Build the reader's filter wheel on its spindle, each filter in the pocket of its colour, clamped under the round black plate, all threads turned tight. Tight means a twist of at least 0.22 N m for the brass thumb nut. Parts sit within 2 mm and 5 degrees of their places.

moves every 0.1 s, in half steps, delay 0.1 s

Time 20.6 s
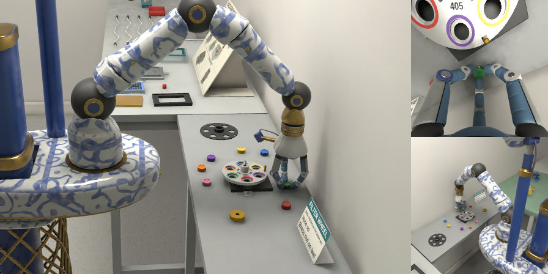C526 R564701592500600500582500558021t500481647i516509647m483509647e500589599

hold
Rm512494494
R500492500
R498480500
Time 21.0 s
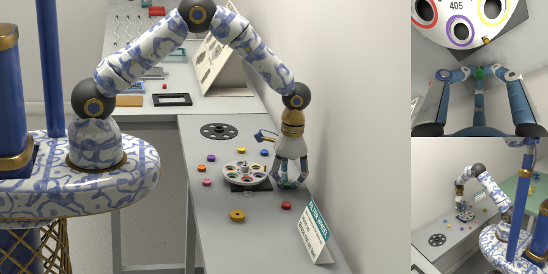C526 R564701592500600500582500558020t500482646i515509647m484509647e499589598

R494464501500496500500
R486450502500492500500e472472504
R468440500500482500500e456458500
R448438501500472500500e443448493
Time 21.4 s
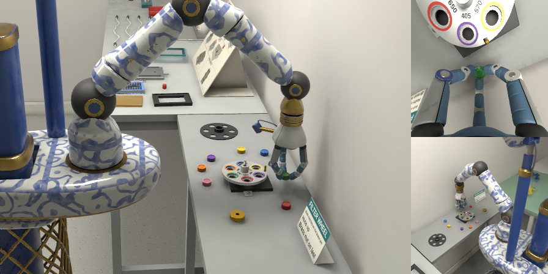C526 R561691593500600500577500563020t500482646i515509647m484509647e493583598

R430446501500468502500
R416458503500468502500
R407474502500466502500
R405488502500466502500
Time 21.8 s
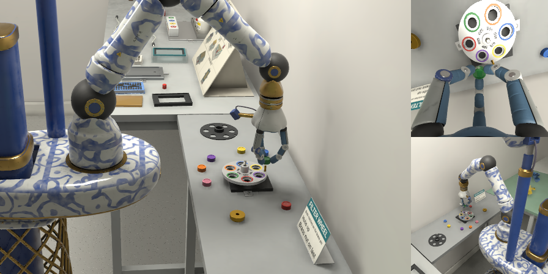C526 R544682593501600500560500580020t500482646i515509647m484509647e477571596

R420506502500468502500
R438518502500472502500
R456526502500478502500
R470528500500484502500
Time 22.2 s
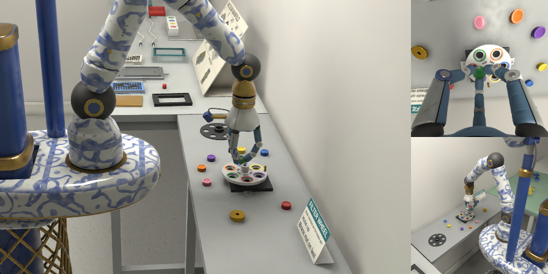C526 R530685593501600500542500591020t500482646i515509647m484509647e469567594

R484526500500490502500
R494520501
hold
R500502500
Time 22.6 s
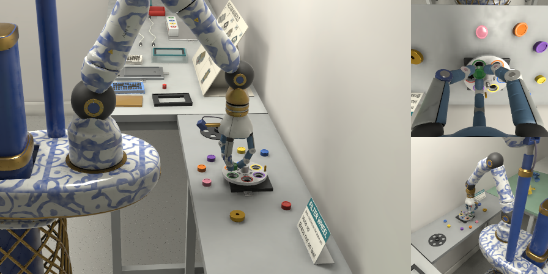C526 R528689593500600500538500593020t500482646i515509647m484509647e471568594

hold
hold
R500506498
R500514498
R500520500
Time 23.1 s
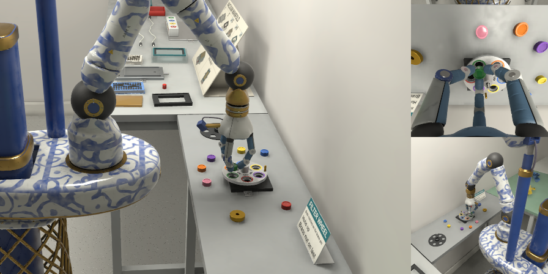C526 R528690593500600500538500592020t500482646i515509647m484509647e472568594

R500520500
R500516500
R500510498
R500506500i488494494m512495494
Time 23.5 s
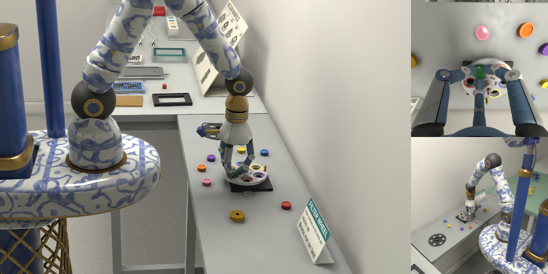C526 R528694593500600500538500592020t500482646i515509647m484509647e474569594

R500502500
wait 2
Rt500504498i494497497m506497497
Rt500499500i500499500m500499500
Ri501500500m499500500
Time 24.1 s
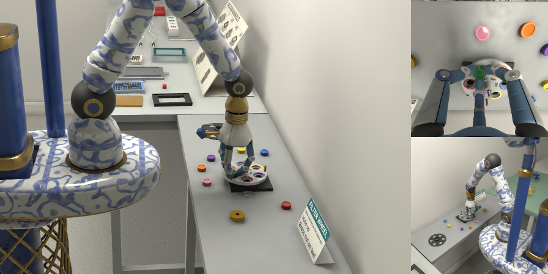C526 R528694593500600500538500592020t500482646i515509647m484509647e475570594

Rt500499500i501501500m499501500
Rt500498500i502502500m498502500
Rt500497500i502502500m498502500
Rt500497500i503502500m497502500
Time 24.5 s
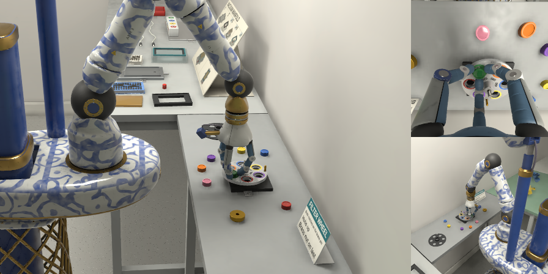C526 R528694593500600500538500592024t500479647i517510647m482510647e475570594

Ri503502500m497502500
Ri503502500m497502500
hold
R500494500i502501500
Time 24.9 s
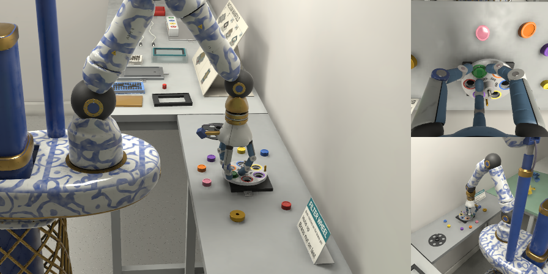C526 R528694593500600500538500592030t500477647i520511646m479512646e475570594

R500486500
R496476502i500500501m501500500
R489468509i499500500
R475470523t500498500i501501500m499500500
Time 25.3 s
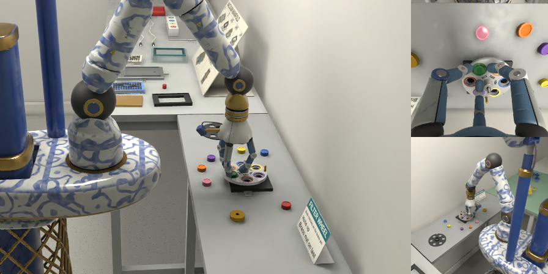C526 R527691594500600500538500592032t500477647i521512647m479512646e470568594

R457482540
R440498552t500498500
R433512559i501500500
R439520556500500500500
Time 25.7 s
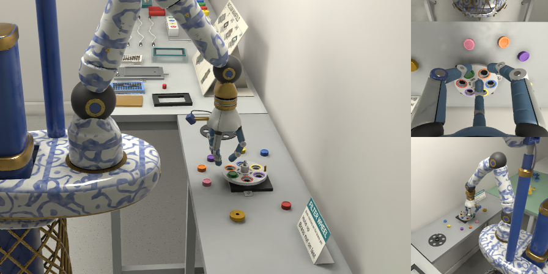C526 R517688603500600500538500592034t500475647i522513647m478512646e462564596

R452524547
R466524531
R480520517
R491512507
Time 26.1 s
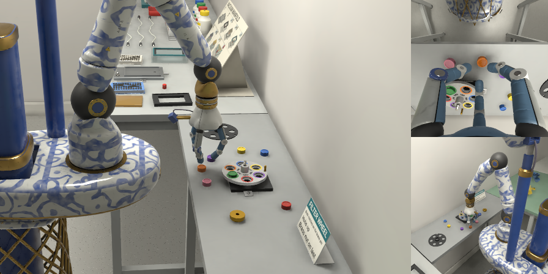C526 R507693612500600500538500592035t500475647i522513647m478512646e461564598

hold
hold
hold
R500510500
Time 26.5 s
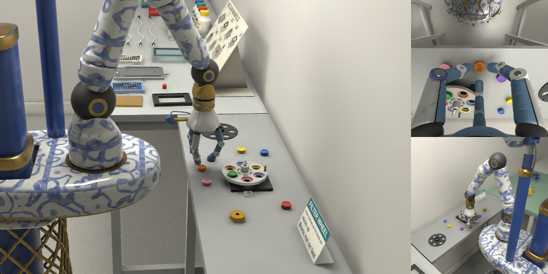C526 R507694612500600500538500592035t500475647i522513647m478512646e461565599

R500520500
R502526500
R500526498
R500522498
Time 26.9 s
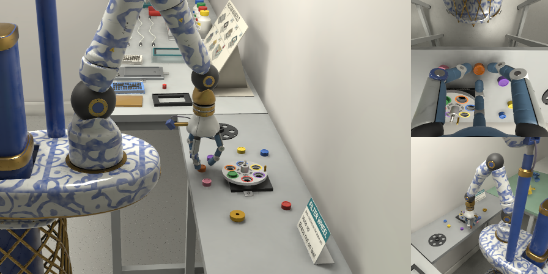C526 R507699612500600500538500592035t500475647i522513647m478512646e466566600

R500516500
hold
hold
hold
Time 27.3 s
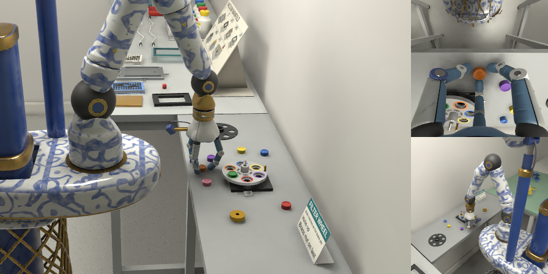C526 R507701612500600500538500592035t500475647i522513647m478512646e468567601

Rt500505500i495498500m504498500
hold
Rt500505500i495497500m504498500
Rt500505500i495497500m504498500
Rt500505500i496497500m504498500
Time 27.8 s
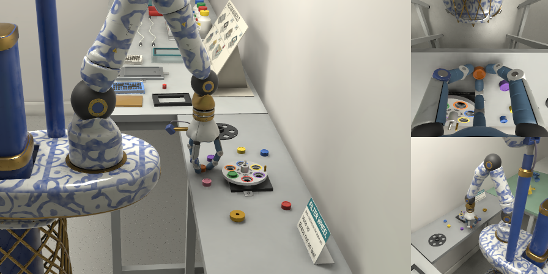C526 R507701612500600500538500592025t500480647i517510647m481510646e468567601

Rt500505500i495497500m504498500
Rt500503498i497498498m503498498
Rt500506497i493496496m507496496
Rt500509495i489493493m511494494
hold
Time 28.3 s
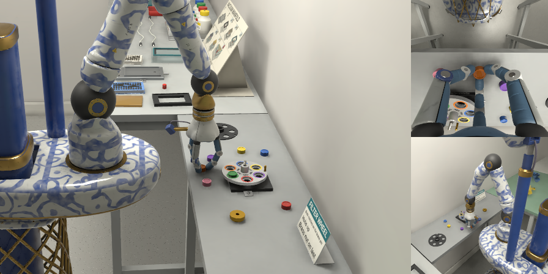C526 R507701612500600500538500592020t500482647i515509647m483510646e468567601

R500494500
R500484500
R508470497
R521452491m511494495
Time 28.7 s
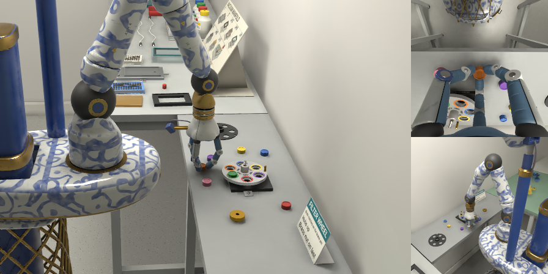C526 R507699612500600500538500592020t500483646i515509646m483510646e465566600

R540444481
R563446472
R571462469
R565486473
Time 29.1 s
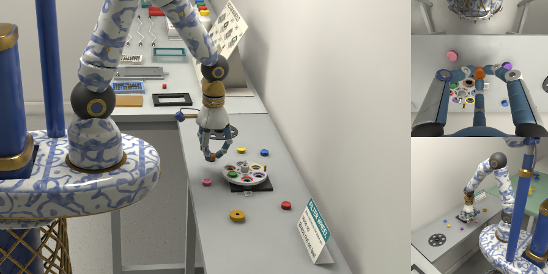C526 R517688607500600500538500592020t500483646i515509646m483510646e464565596

R548504480
R528512486
R513512492
hold
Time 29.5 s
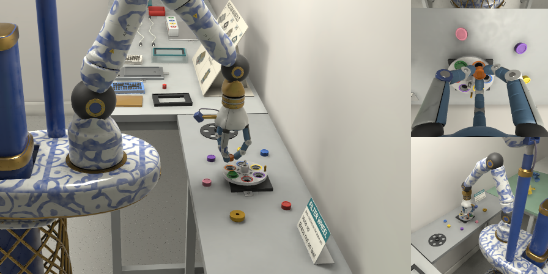C526 R526688603500600500538500592020t500483646i515509646m483510646e470568596

hold
hold
hold
R500506502i489495495m510493495
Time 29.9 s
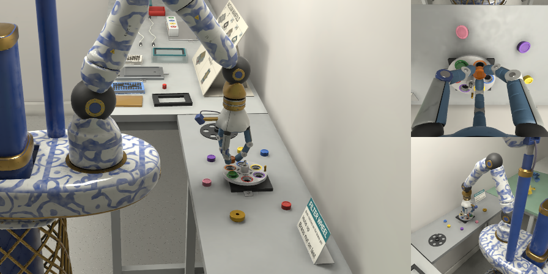C526 R526689603500600500538500592020t500483646i515509646m483510646e470568596

R500514502
R500518500
R500520498
R500516500
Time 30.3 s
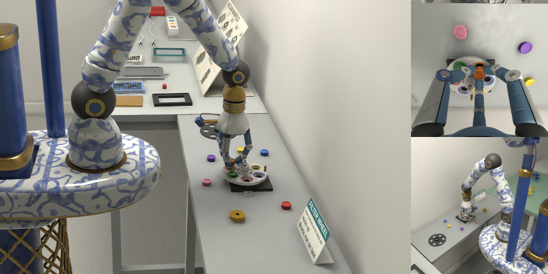C526 R526692603500600500538500592020t500483646i515509646m483509646e473569597

R502512500
R500506500
hold
hold
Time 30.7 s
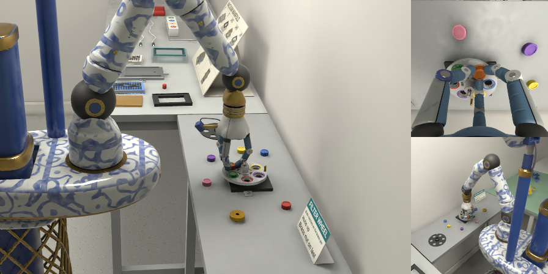C526 R526694603500600500538500592020t500483646i515509646m483509646e474569597

Rt500504499i495497498m506497498
Rt500501500i499500500m501500500
Rt500499500i501500500m499500500
Rt500498500i501501500m499501500
Rt500498499i502501499m498501499
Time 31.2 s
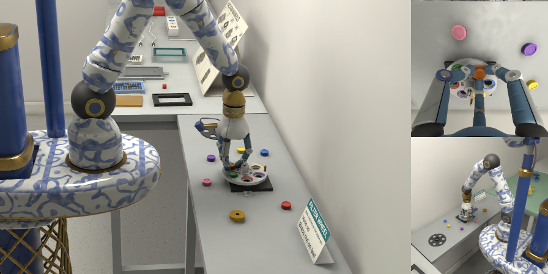C526 R526694603500600500538500592022t500481647i516510647m482510647e474569597

Rt500497500i503502500m498501500
Rt500498500m498501500
Rt500498500i503501500m499501500
R500496500
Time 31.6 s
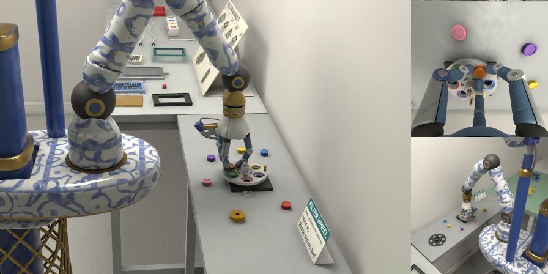C526 R526694603500600500538500592027t500479647i518511646m480511646e474569597

R500486500t500499500
R497480504t500499500
R492476513
R484480530t500497500i502501500m498501500
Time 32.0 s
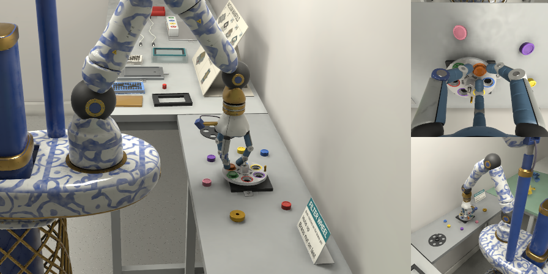C526 R526691604500600500538500592030t500477646i520512646m480511646e470568597

R474490550
R466502565
R461512572e488500532
R463516569
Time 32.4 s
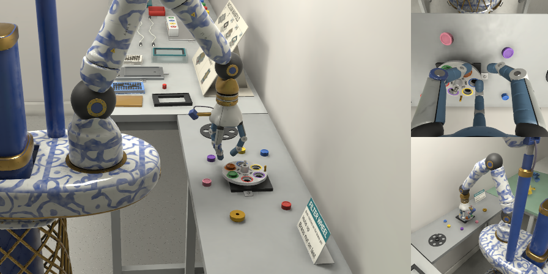C526 R520690616500600500538500592034t500475646i521513646m478512646e467567602

R469516556
R479514539
R487512524
R494508513
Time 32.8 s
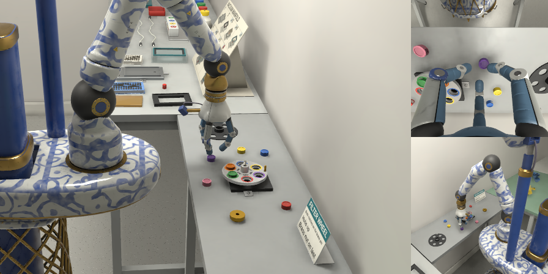C526 R514693627500600500538500592034t500475646i522513646m478512646e467568606

R497502504
hold
hold
hold
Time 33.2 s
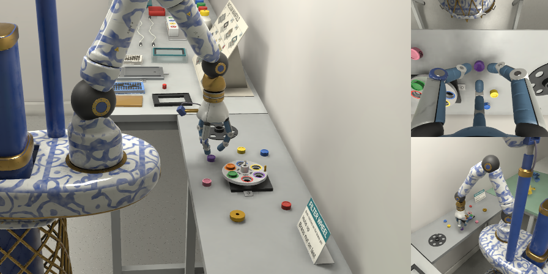C526 R513694628500600500538500592034t500475646i522513646m478512646e467568606

R502510500
R502520500
R502526500
R500526498
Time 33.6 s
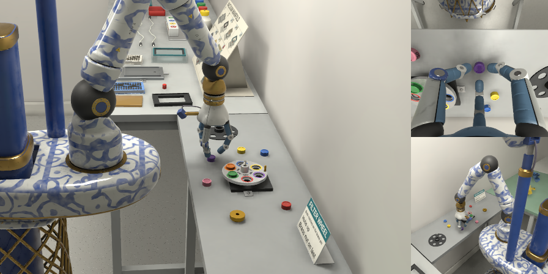C526 R514698628500600500538500592034t500475646i522513646m478512646e469569608

R500522498
R500516500
hold
R500502500
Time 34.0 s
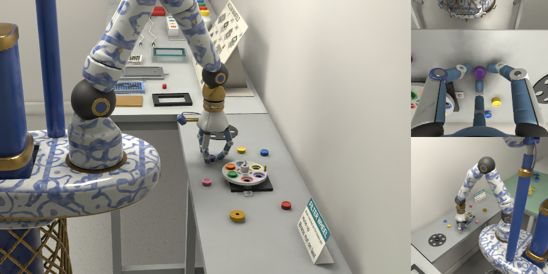C526 R513701628500600500538500592034t500475646i522513646m478513646e472571609

hold
Rt500505500i496498500m504498500
hold
Rt500505500i496498500
Rt500505500i496498500m504498500
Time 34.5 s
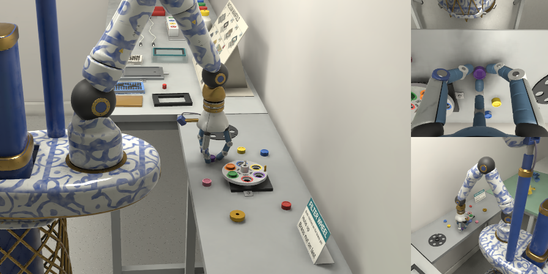C526 R514701628500600500538500592026t500479646i518511646m481511646e472571609

Rt500505500i496498500m504498500
Rt500505500i496497500m504498500
Rt500501499i498498499m502499499
Rt500504498i494496497m506496497
Rt500508496i490494495m510494495
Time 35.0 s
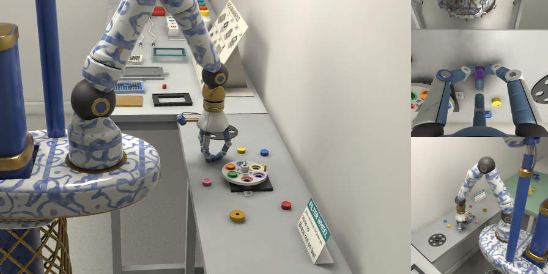C526 R514701628500600500538500592021t500482647i516509647m483510647e472571609

Rt500509496i489494494m511494494
R500494500
R500486500i490494495
R503472496
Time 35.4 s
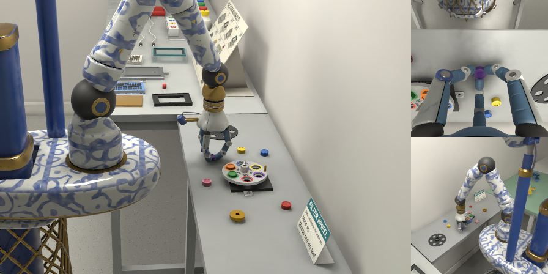C526 R514700628500600500538500592020t500483646i515509646m484509646e471570608

R513456488m510495495
R525446475
R539440461
R552440449
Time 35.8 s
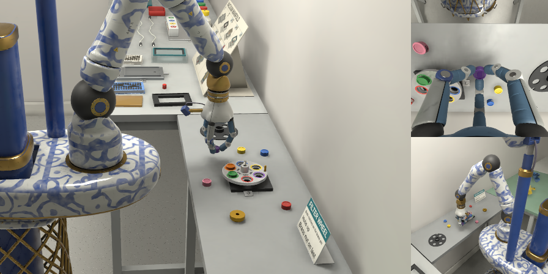C526 R519689622500600500538500592020t500483646i515509646m484509646e466567603

R559448442
R566460435
R570474430
R568494433
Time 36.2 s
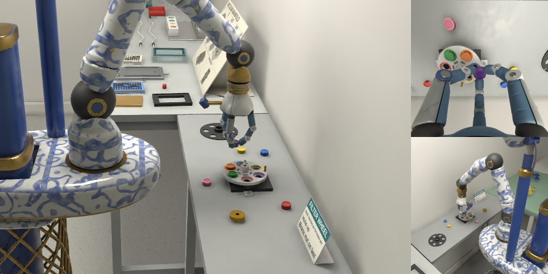C526 R533680609500600501538500592020t500483646i515509646m484509646e469567598

R562516437
R552530447
R537536461
R523532477
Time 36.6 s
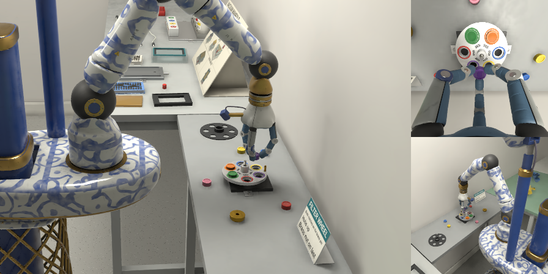C526 R544685597499600501538500592020t500483646i515509646m484509646e480572596

R513524488
R505514495
hold
hold
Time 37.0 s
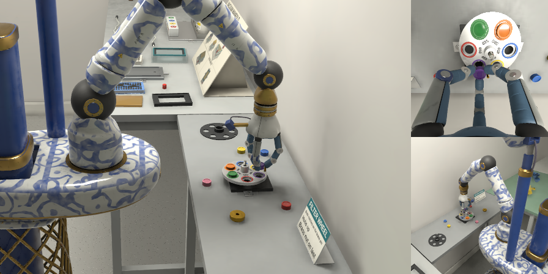C526 R546689595500600500538500592020t500483646i515509646m484509646e483574595

hold
R500508498
R499516496
R499520496
R500518500
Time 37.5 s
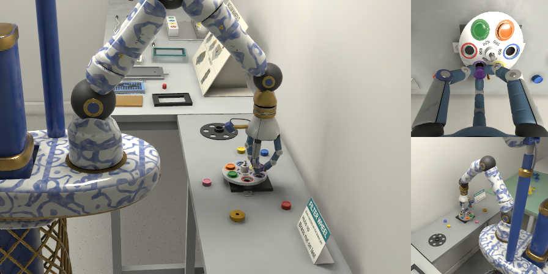C526 R546691595500600500538500592020t500483646i515509646m484509646e484575595

R500516500
R500512500
R500506500
hold
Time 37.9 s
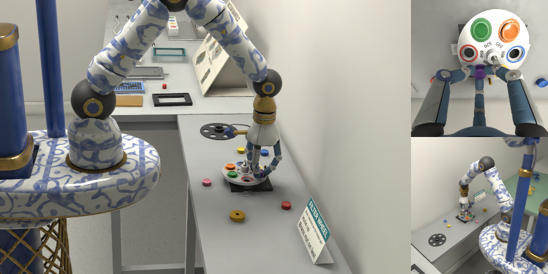C526 R546694595500600500538500592020t500483646i515509646m484509646e486576595

hold
Rt500504498i495497498m505497498
Rt500499500i499500500m500499500
Ri501500500m499500500
Rt500499500i502501500m499501500
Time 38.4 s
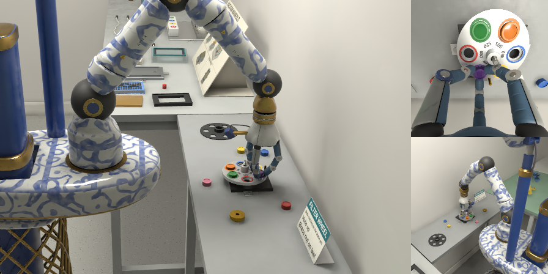C526 R546694595500600500538500592021t500482646i516509646m483509646e486576595

Rt500498500i502501500m499502500
Rt500497500i503502500m498502500
Rt500497500
Rm497501500
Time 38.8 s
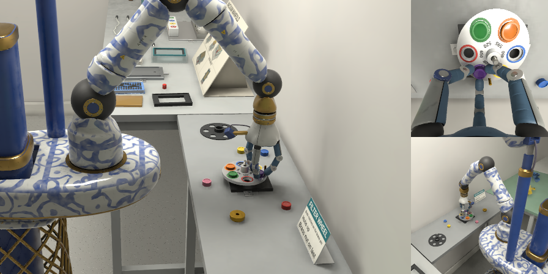C526 R546694595500600500538500592026t500480646i518511646m481511646e486576595

Rt500498500i502501500
hold
R500496500m499501500
R500486500m501500500
R503478494
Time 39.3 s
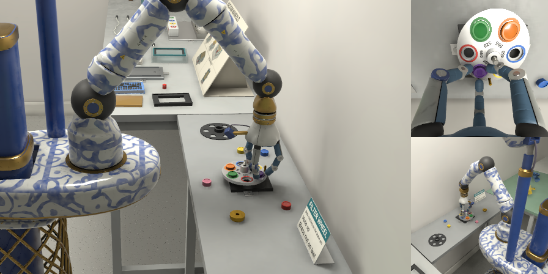C526 R546694595500600500538500592030t500477646i520512646m479512646e485576595

R510474483
R522480465t500497500i502501500m499501500
R533490443
R543502428m498501500
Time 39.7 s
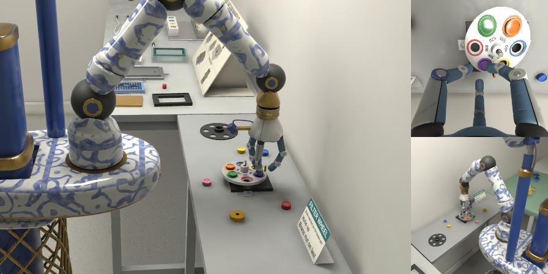C526 R549689589500600500538500592032t500476646i521512646m480512646e486576592

R550510419e541532475
R545516424
R536518439
R526516454
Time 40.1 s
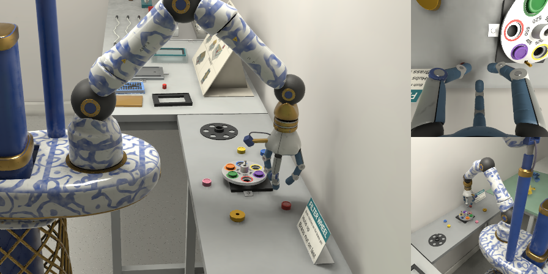C526 R559692573500600501538500592035t500474646i522513646m478513646e494583586

R516512472
R508508485
hold
hold
